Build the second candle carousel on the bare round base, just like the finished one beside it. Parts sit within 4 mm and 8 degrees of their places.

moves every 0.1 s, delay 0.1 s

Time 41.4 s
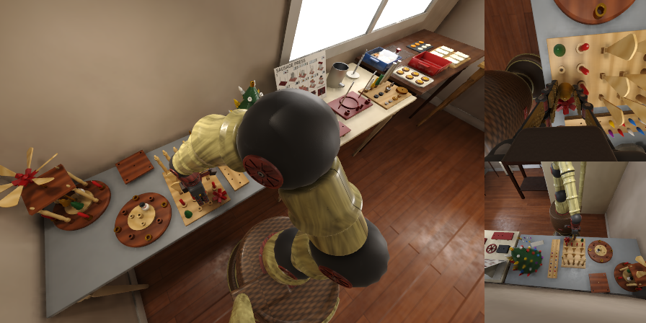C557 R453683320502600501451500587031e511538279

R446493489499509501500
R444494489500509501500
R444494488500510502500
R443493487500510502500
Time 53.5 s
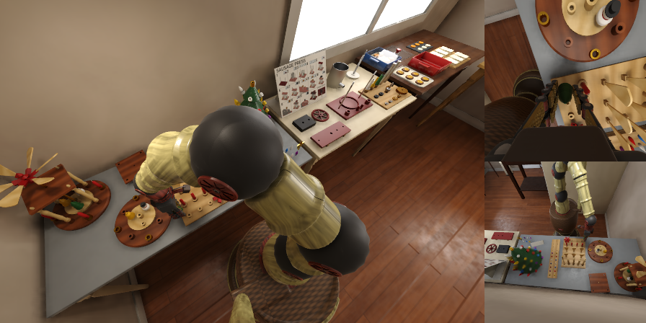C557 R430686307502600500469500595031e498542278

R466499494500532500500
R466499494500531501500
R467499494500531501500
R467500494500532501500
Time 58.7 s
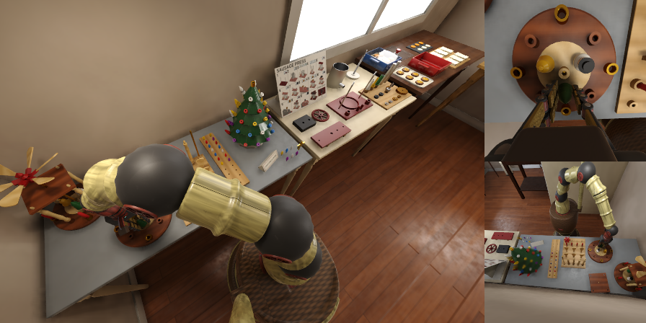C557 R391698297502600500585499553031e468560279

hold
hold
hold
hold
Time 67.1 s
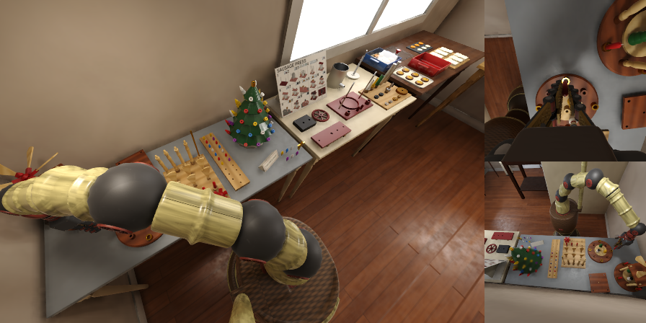C557 R361679290503600500447501585011e457567275

R502517500
R502508500
hold
R501499499
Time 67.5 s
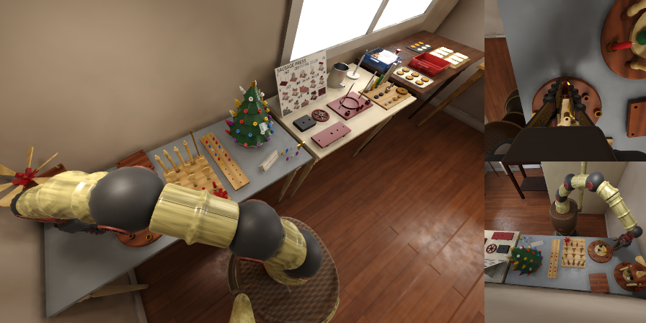C557 R361686290502600500447501585011e454570275

hold
hold
R502498500
hold
hold
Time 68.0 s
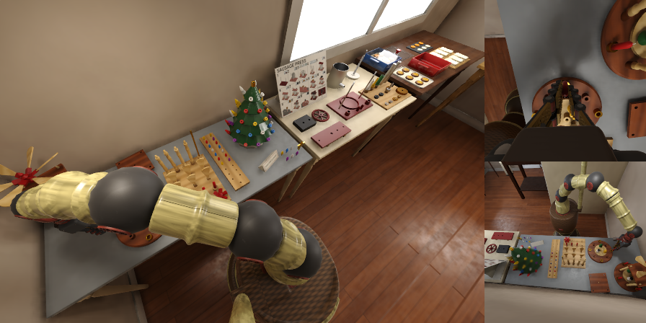C557 R361686290502600500447501585011e454570275

hold
R502498500
R504499501
R505499502
R506499503
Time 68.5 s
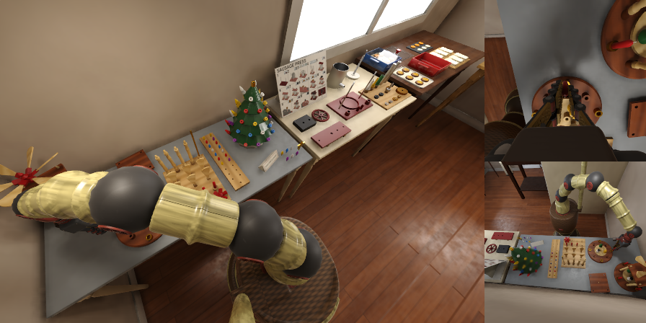C557 R362686291502600500447501585011e454570275

R506499503
R506500503
R504500502
R502501501
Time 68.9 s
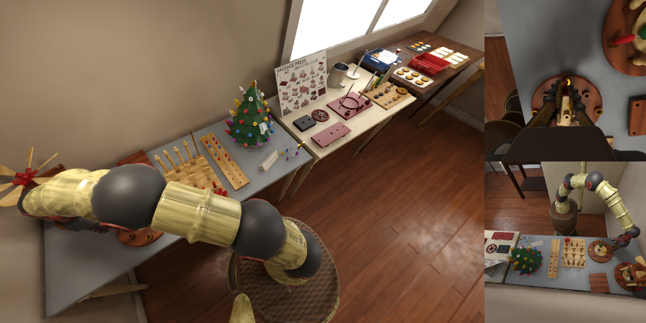C557 R363687292502600500447501585011e455569276

R501502500
R502503500
R502503500
R502503499
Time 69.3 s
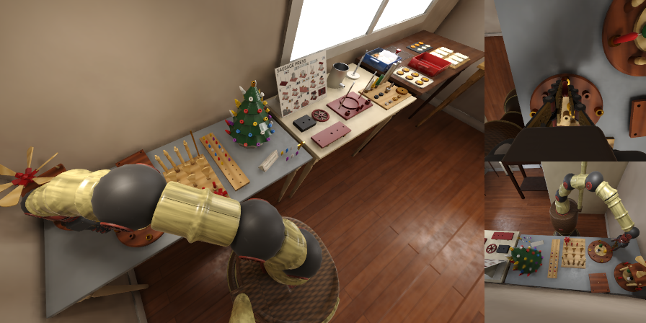C557 R364688292502600500447501585011e455570276

R501503499
R502503499
R501503500
R502503500
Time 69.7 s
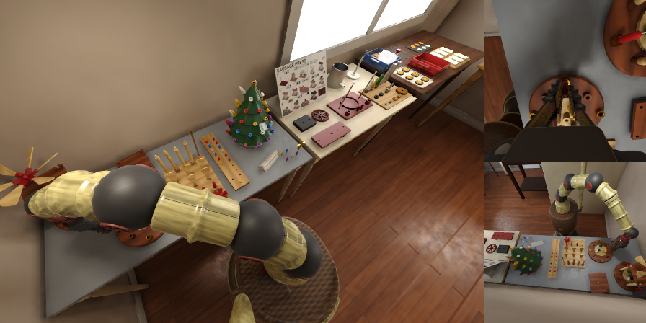C557 R364690292502600500447501585011e455570276

R502503500
R502502500
R502502499
hold
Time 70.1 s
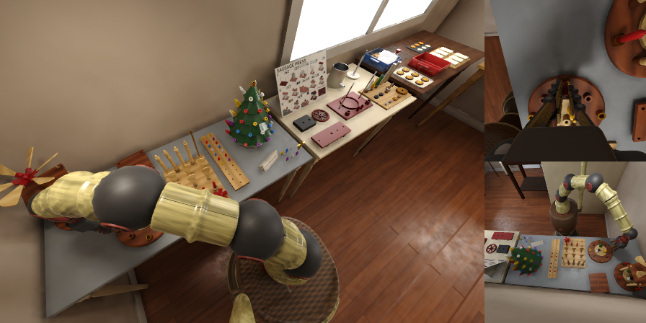C557 R364692292502600500447501585011e454571276

R501498500
hold
hold
hold
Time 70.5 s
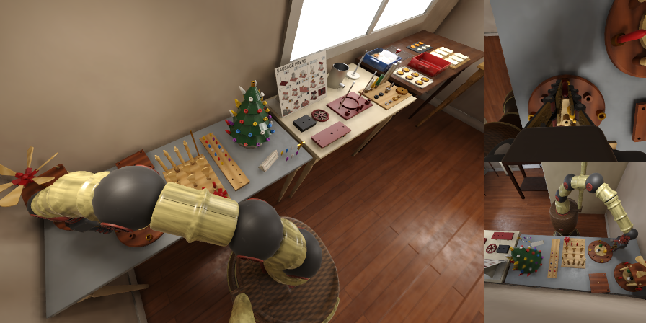C557 R364692292502600500447501585011e454571276

R502498499
hold
R502498499500500500516
hold
hold
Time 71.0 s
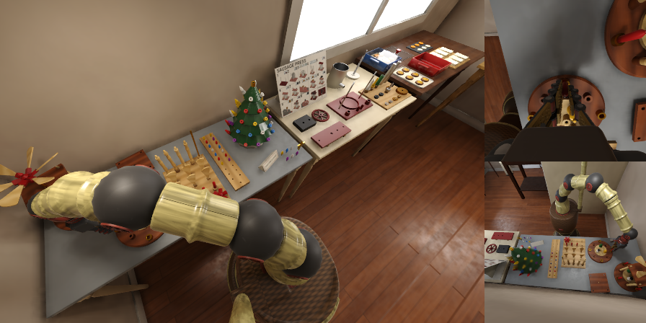C557 R364692292502600500447501585011e454571276

hold
hold
hold
hold
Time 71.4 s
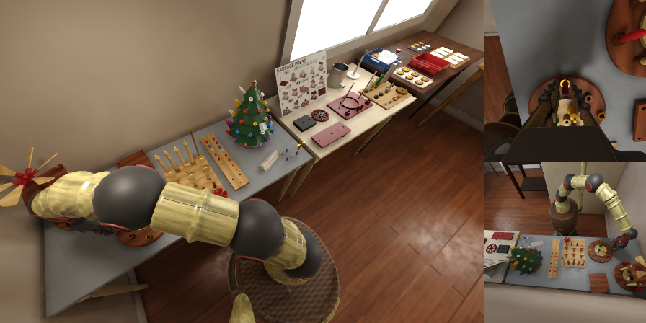C557 R364692292502600500447501585027e454571276

R501498500
hold
hold
hold
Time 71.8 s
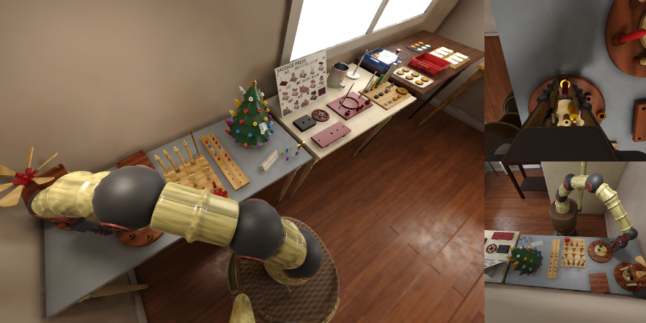C557 R364692292502600500447501585027e454571276

hold
R501494499
R501489499
R501480499
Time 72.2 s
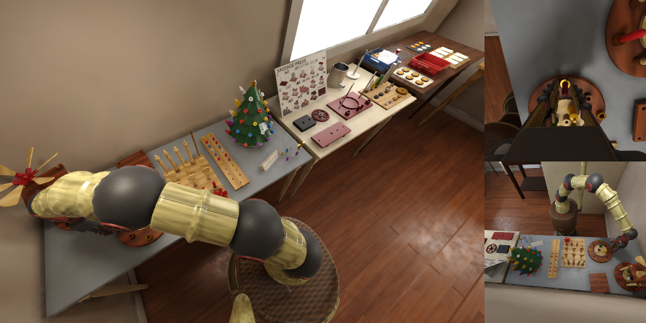C557 R364692292502600500447501585027e454571276

R503473500
R508467503
R515466506
R525471511
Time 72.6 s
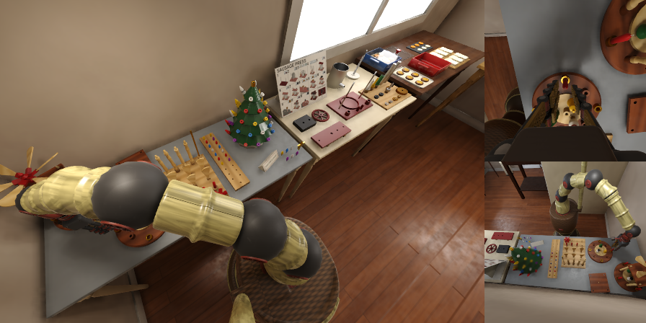C557 R365682292502600500447501585027e458566276

R534480515
R545490520
R553496523500500500500
R558501525
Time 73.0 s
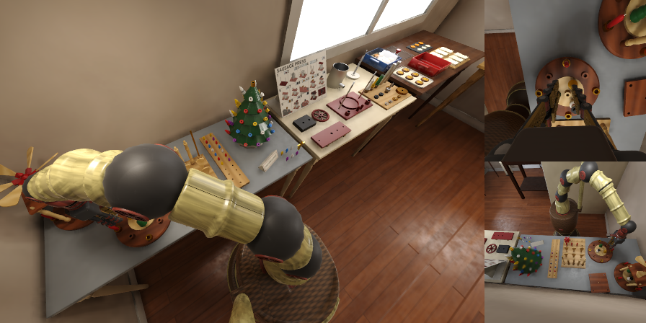C557 R375674297501600500447501585027e468556278

R559502526
R557502526
R556502525
R557502525
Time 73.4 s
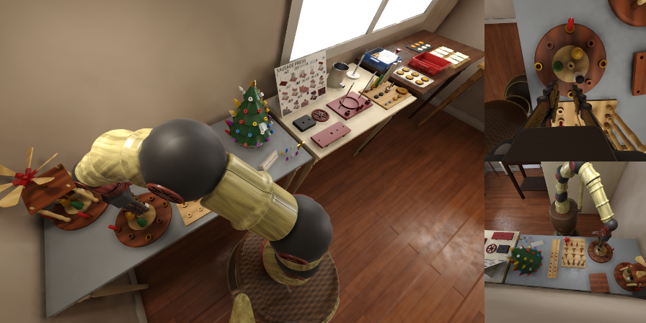C557 R400675308501600499447501585027e483548280

R558503526
R557502526
R555503525
R549505522
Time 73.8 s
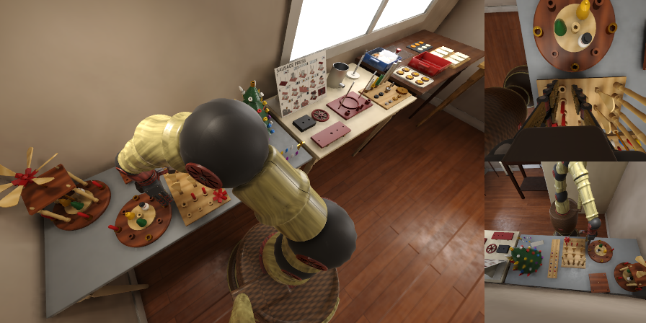C557 R422677319500600499447501585027e496542282

R542508518
R530509514
R520509509
R510507505
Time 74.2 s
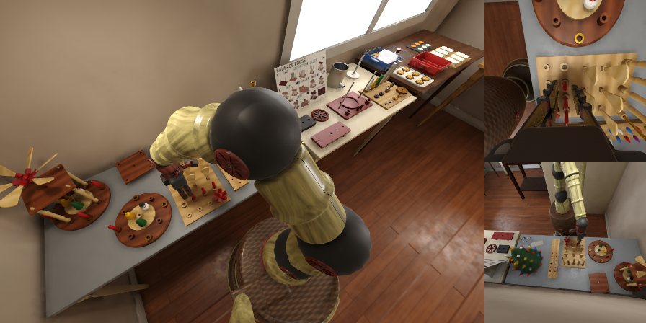C557 R439680326501600499447501585027e504541284

R505505501
hold
R501500499
hold
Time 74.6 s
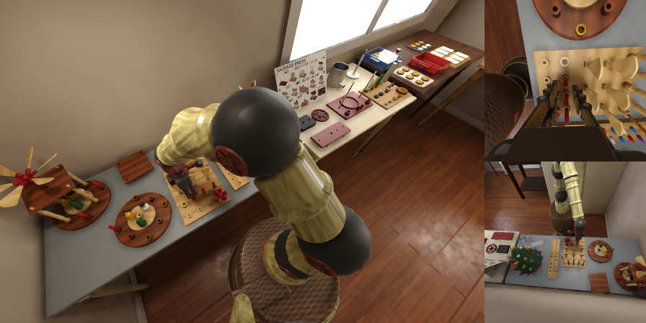C557 R442683327501600499447501585027e504541285

hold
R501498500
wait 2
R501500499
R501504499501500500500
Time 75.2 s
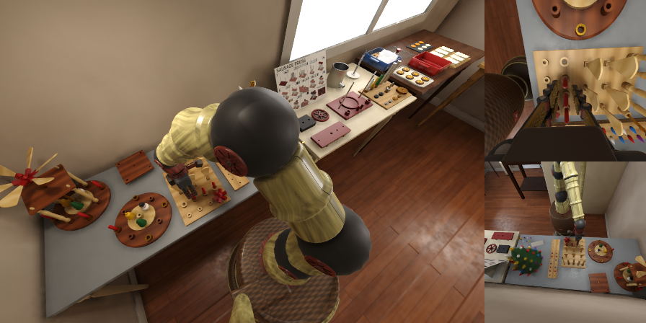C557 R442683327501600499447501585027e504541285

R501510500
R501514500
R501517500
R502517499
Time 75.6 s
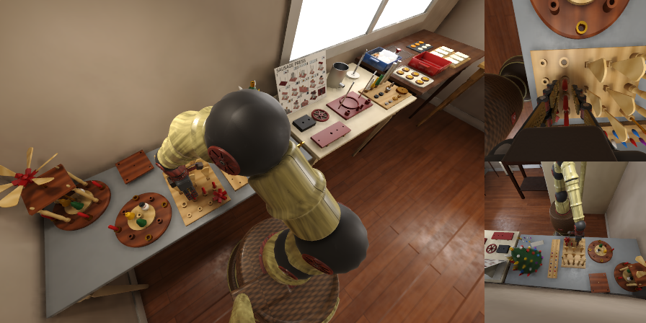C557 R442687328502600500447501585027e501543286

R502513499
R502507499
R501502500
hold
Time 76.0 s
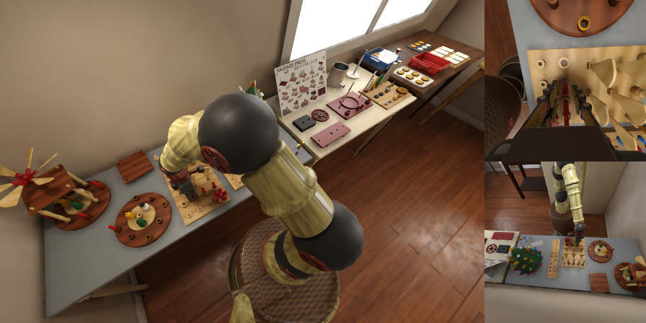C557 R442693327502600500447501585027e499545288

R501499499
R501499499500500500472
hold
hold
hold
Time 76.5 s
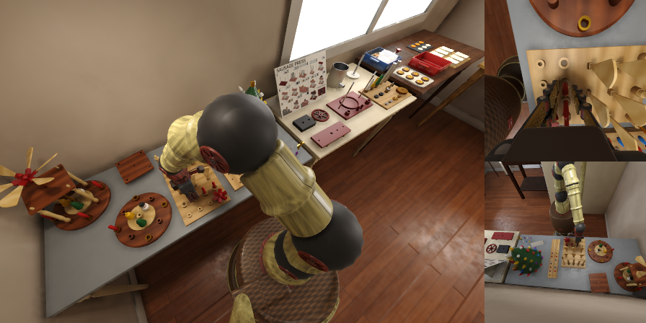C557 R442694327502600500447501585027e498545288

hold
hold
hold
hold
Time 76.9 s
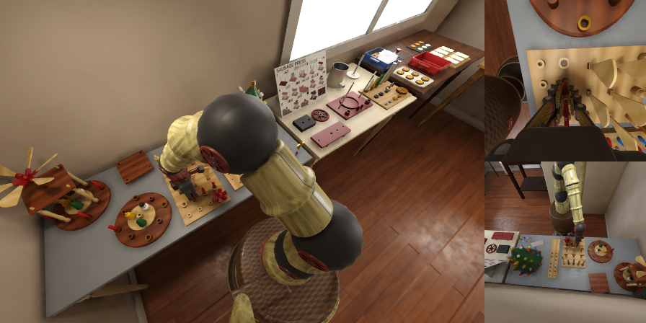C557 R442694327502600500447501585012e498545288

hold
hold
R501494499
R501488499
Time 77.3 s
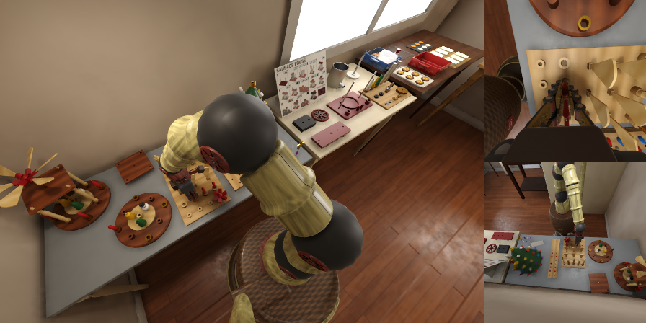C557 R442694327502600500447501585011e498545288

R501480499
R500473498
R494468493
R487468486
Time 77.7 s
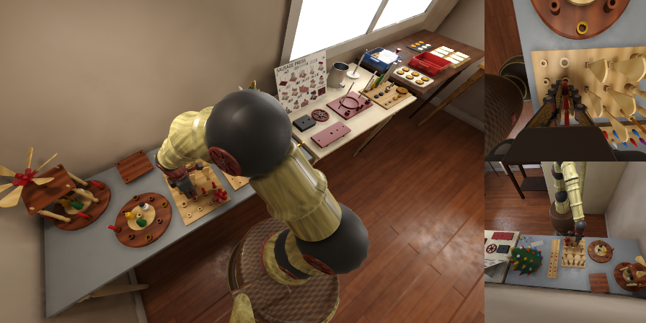C557 R441685327501600500447500585011e502543285

R479476477
R472484470
R465494463
R459499458
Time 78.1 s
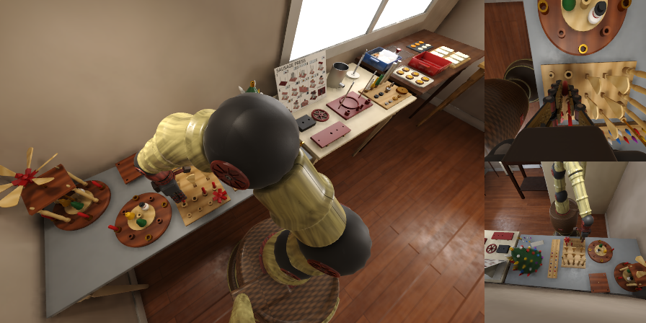C557 R432677317502600501447500585011e502540280

R457502454
R457502453
R458503454
R460504457
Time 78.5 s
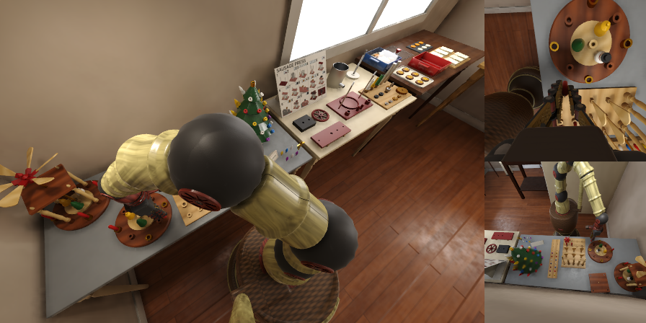C557 R416678302503600501447500585011e493543276

R464506462
R470508467
R478509476
R486509484
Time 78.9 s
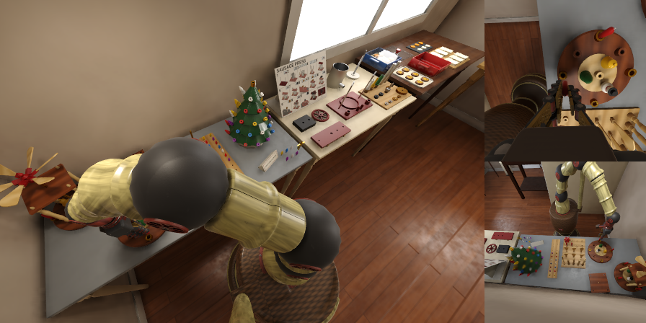C557 R401681286503600501447500585011e482548271

R493507492
R499506497499500501500
hold
hold
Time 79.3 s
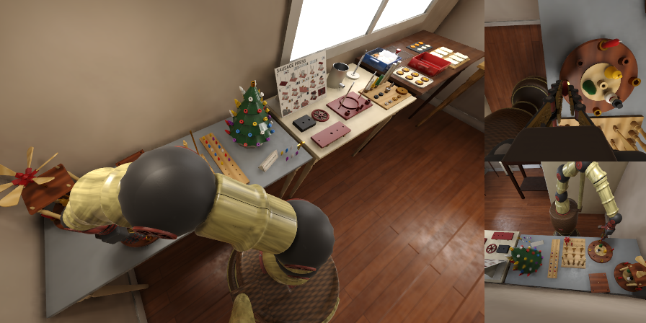C557 R397685282502600500447501585011e478550270

hold
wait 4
R502499500
R503500501
R505500502
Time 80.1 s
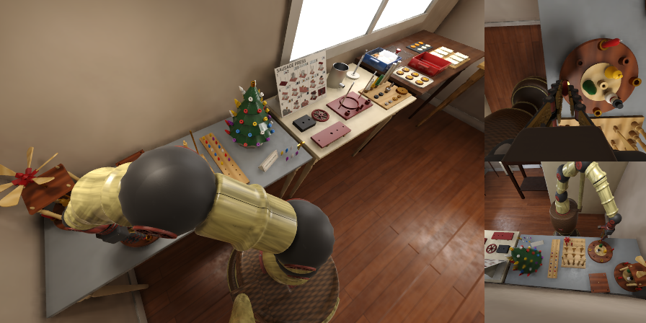C557 R397685282502600500447501585011e478550270

R505500502
R505500502
R505501502
R504501501
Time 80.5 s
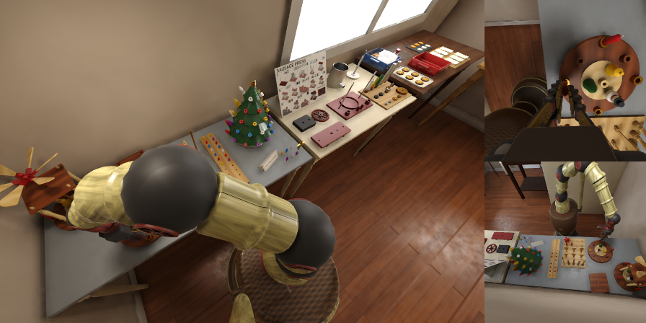C557 R399686283502600500447501585011e479550271

R503502500
R501503500
R501503500
R501503500
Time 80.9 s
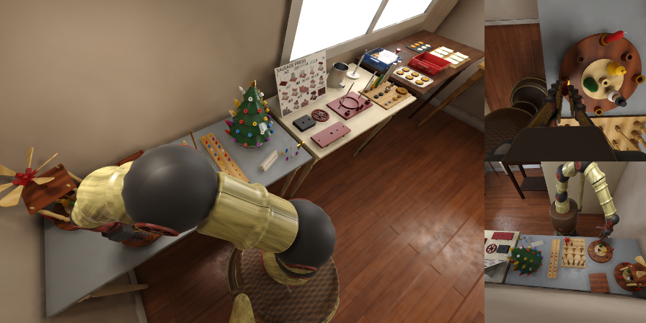C557 R399687284502600500447501585011e479550271

R502503499
R502503499
R501503499
R501503500
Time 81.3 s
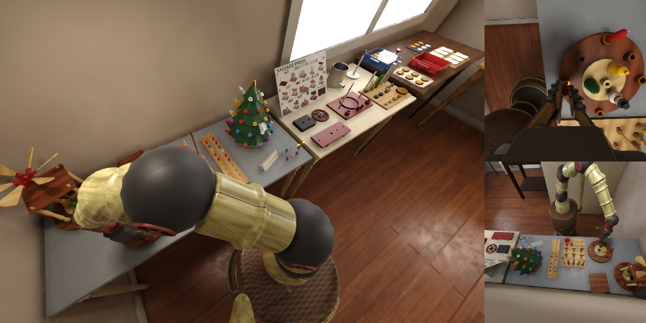C557 R400689284502600500447501585011e478551271

R501503500
R501503500
R501503499
R502502499
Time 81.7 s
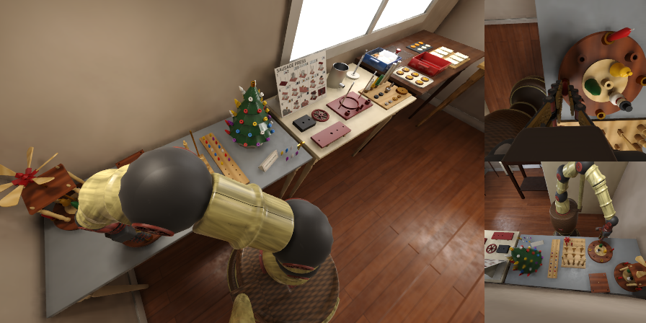C557 R399691284502600500447501585011e477552271

hold
hold
R501498500
hold
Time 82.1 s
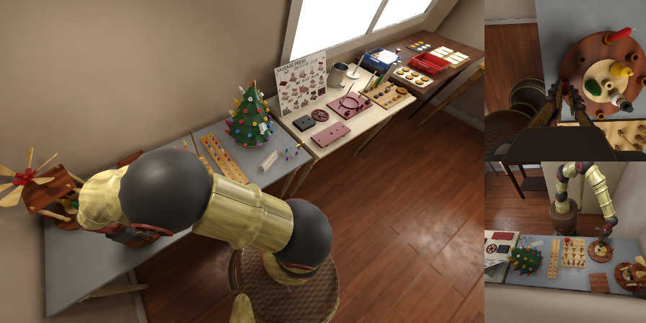C557 R399692284501600500447501585011e476552271

hold
hold
R501498499500500500516
hold
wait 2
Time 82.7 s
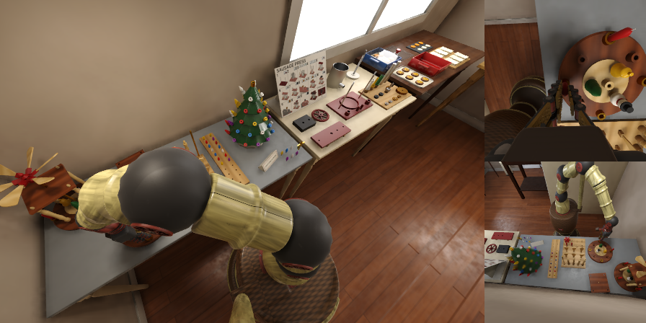C557 R399692284502600500447501585011e476552271

hold
hold
hold
hold
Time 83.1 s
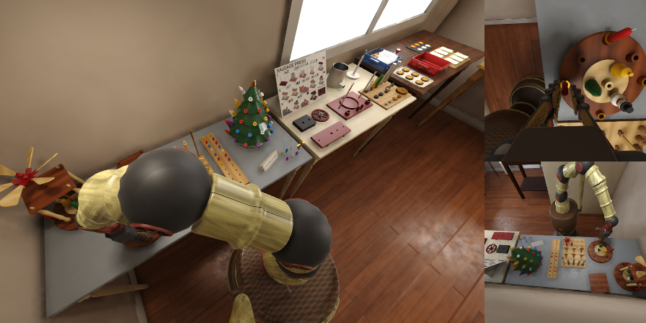C557 R399692284502600500447501585022e476552271

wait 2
R502496500
R502491500
R502482500
R502474500
